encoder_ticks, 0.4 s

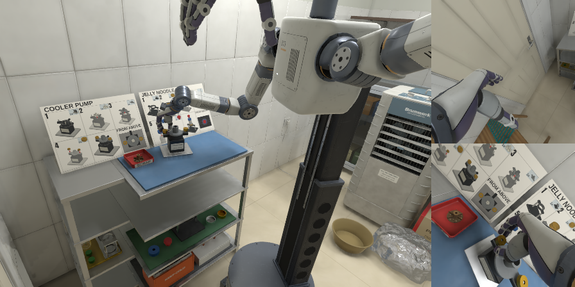R joints 6 21 -2 101 -8 -83 52, 513 -390 137, -1 -1 -100, 66 -75 0, 30, tips 15 23 124, 24 68 126, 6 69 125, -10 41 64, -22 40 57. L joints 11 115 19 108 109 -75 25, 442 400 646, 0 0 -100, -100 0 0, 96, tips 15 12 123, 21 -106 124, 4 -106 125, -13 -107 122, -28 -104 102. Torso joints 901. Camera 548 763 676, -22 -86 -47, -97 22 6
2112,2284,2026,3197,1954,1105,2639,30,15,23,124,24,68,126,6,69,125,-10,41,64,-22,40,57,2174,3353,2260,3281,3285,1199,2337,96,15,12,123,21,-106,124,4,-106,125,-13,-107,122,-28,-104,102,901

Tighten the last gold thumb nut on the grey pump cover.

2061,2384,2022,3220,2151,1244,2452,4,17,45,119,23,58,123,6,59,122,-10,41,63,-20,39,56,2171,3353,2259,3278,3284,1200,2334,96,15,12,123,21,-106,124,4,-106,125,-13,-107,122,-28,-104,102,901
